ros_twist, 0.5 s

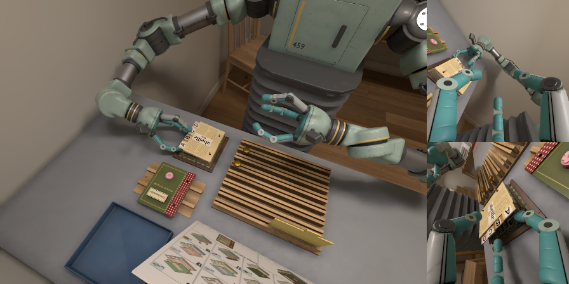R 445 -266 51, -25 87 -42, 13 -40 -91, 66, tips 0 -41 147, 36 20 147, -35 20 147. L 383 -47 216, 6 -100 -2, 0 -2 100, 65, tips 0 40 147, 35 -20 147, -35 -20 147. Base. Camera 770 4 588, -53 -26 -81, -47 88 2

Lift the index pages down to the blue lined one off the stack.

right_twist: {linear: {x: -0.003, y: 0.025, z: 0.013}, angular: {x: 0.22, y: -0.01, z: -0.18}}
right_gripper: {position: 0.065}
right_thumb: {thumb_x: 0.000, thumb_y: 0.000, thumb_z: 0.000}
right_index: {index_x: -0.002, index_y: -0.001, index_z: -0.001}
right_middle: {middle_x: 0.000, middle_y: 0.000, middle_z: 0.000}
left_twist: {linear: {x: 0.000, y: 0.001, z: 0.000}, angular: {x: 0.00, y: 0.00, z: 0.00}}
left_gripper: {position: 0.065}
left_thumb: {thumb_x: 0.000, thumb_y: 0.000, thumb_z: 0.000}
left_index: {index_x: 0.000, index_y: 0.000, index_z: 0.000}
left_middle: {middle_x: 0.000, middle_y: 0.000, middle_z: 0.000}
cmd_vel: {linear: {x: 0.000, y: 0.000}, angular: {z: 0.000}}
